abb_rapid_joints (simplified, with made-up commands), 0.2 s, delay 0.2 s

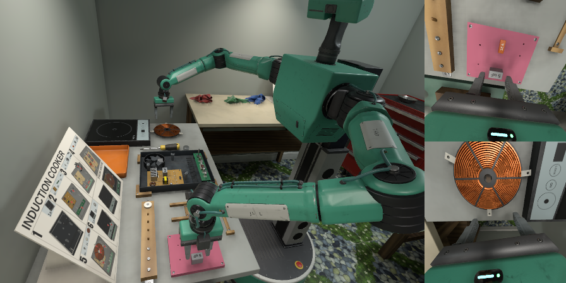R joints 88 58 -112 73 96 -66 -85, 636 -516 69, 0 0 -100, 99 17 0, 80. L joints 87 56 -112 91 88 -65 -54, 597 392 57, 0 0 -100, -100 0 0, 48. Torso joints 682. Base. Camera 724 764 661, -27 -82 -50, -96 25 12
T_ROB_R: MoveAbsJ [87.6,58.1,-112.1,73.2,96.0,-66.2,-85.4], v10, fine, tool0;
T_ROB_R: g_MoveTo 80.5;
T_ROB_L: MoveAbsJ [87.0,56.0,-112.2,90.7,87.8,-65.4,-54.2], v10, fine, tool0;
T_ROB_L: g_MoveTo 47.8;
Set_torso [681.9];
Set_base [0.0,0.0,0.0];

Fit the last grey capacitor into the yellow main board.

T_ROB_L: MoveAbsJ [84.7,55.0,-112.3,89.3,86.5,-63.3,-54.0], v50, fine, tool0;
T_ROB_L: g_MoveTo 7.8;
Set_base [0.1,0.0,0.0];
